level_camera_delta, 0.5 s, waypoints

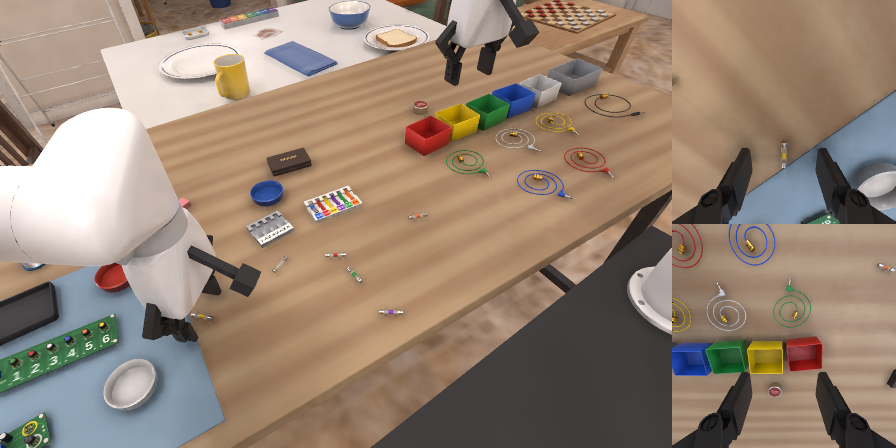R 217 311 676, -1 100 0, -89 -1 -46, 66. L -215 447 291, 0 100 0, -21 0 -98, 66. Camera 476, -4 71 70, 100 5 0

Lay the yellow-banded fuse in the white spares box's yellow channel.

R501500501500500500500 L501501500501500500460
